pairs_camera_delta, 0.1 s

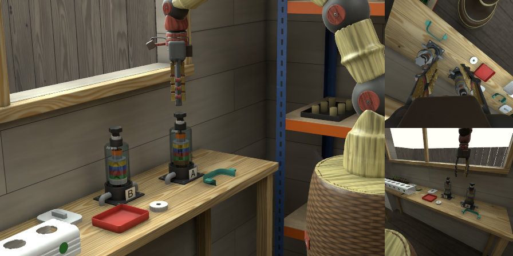R -44 -96 1945, 2 97 24, 3 24 -97, 64. Base. Camera 695, -2 -97 -25

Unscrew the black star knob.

position x=-2 y=-23 z=+58 rotation rx=+0.8 ry=+10.6 rz=+2.8 | base forward=+0 left=+0 turn_left=+0.0
